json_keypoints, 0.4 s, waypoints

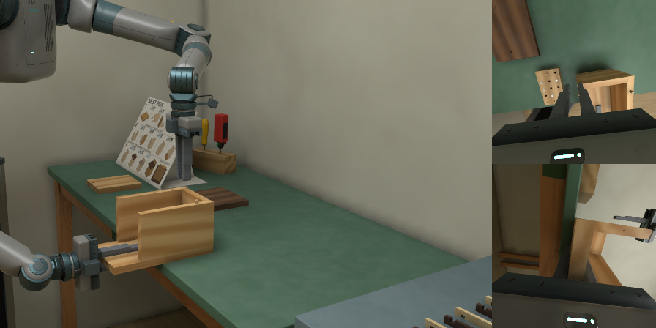R 446 -197 9, 80 60 0, 0 0 100, 18. L 522 -23 169, 1 -1 -100, 61 -79 1, 20. Base. Camera 813 -1563 599, -8 97 -25, 100 9 3
{"right": {"points": [350.2, -269.0, 8.9, 446.1, -196.8, -9.9, 446.1, -196.8, 27.9]}, "left": {"points": [520.9, -22.3, 288.8, 534.4, -38.9, 169.1, 510.0, -7.1, 168.6]}, "base": [0.0, 0.0, 0.000]}

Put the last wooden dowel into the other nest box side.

{"right": {"points": [350.0, -268.6, 7.7, 445.9, -196.2, 0.0, 445.6, -196.4, 20.0]}, "left": {"points": [483.8, 67.1, 219.2, 496.4, 51.8, 99.2, 471.9, 83.4, 99.2]}, "base": [0.0, -0.1, 0.000]}
